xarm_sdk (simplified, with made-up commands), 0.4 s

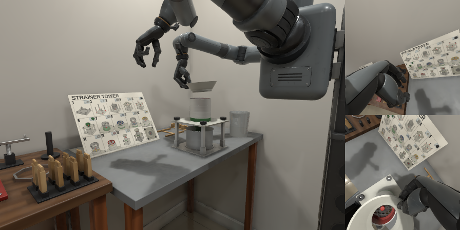R 511 -77 307, -67 -9 -73, 72 13 -68, 0, tips 17 40 123, 24 54 124, 6 52 124, -14 43 57. L 528 193 393, -2 1 -100, -89 -46 1, 26, tips 17 -25 123, 25 -67 125, 6 -68 124, -13 -40 66. Base. Camera -35 775 312, 60 -79 -15, -80 -61 0
right.set_servo_cartesian([510.8, -77.0, 307.3, -137.1, -1.3, 99.0])
right.set_gripper_position(0)
right.move_thumb(16.5, 39.9, 122.9)
right.move_index(24.1, 53.8, 124.0)
right.move_middle(5.6, 52.0, 123.9)
right.move_ring(-13.6, 43.0, 56.7)
left.set_servo_cartesian([528.4, 192.6, 392.9, 179.4, 1.2, -62.3])
left.set_gripper_position(228)
left.move_thumb(17.0, -25.4, 123.3)
left.move_index(25.4, -67.4, 124.6)
left.move_middle(5.6, -67.8, 124.5)
left.move_ring(-13.1, -40.1, 66.5)
base.move(0.0, 0.0, 0.0)

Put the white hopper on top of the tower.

right.set_servo_cartesian([510.1, -61.2, 277.2, -135.8, -2.3, 98.5])
right.move_thumb(23.3, 77.0, 101.8)
right.move_index(23.1, 34.8, 114.2)
right.move_middle(5.6, 32.2, 111.0)
right.move_ring(-13.5, 43.1, 56.7)
left.set_servo_cartesian([528.5, 191.9, 393.7, 179.4, 1.2, -62.4])
left.move_thumb(16.9, -24.9, 123.2)
left.move_index(25.8, -68.1, 124.6)
left.move_ring(-13.2, -40.2, 66.3)
